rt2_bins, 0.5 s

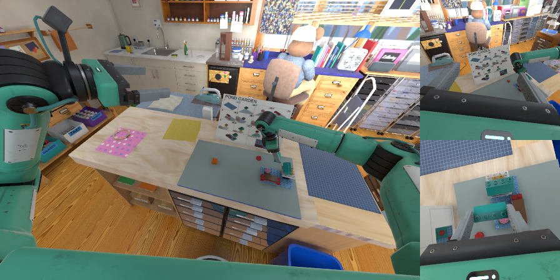R 616 -308 143, -12 -49 -86, -97 25 -1, 62. L 484 170 552, 72 -65 -26, -69 -70 -17, 110. Base. Camera 138 5 697, 71 4 -70, 6 -100 0

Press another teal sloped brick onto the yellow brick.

0 93 72 125 128 129 129 133 128 127 128 128 128 128 0 128 128 128
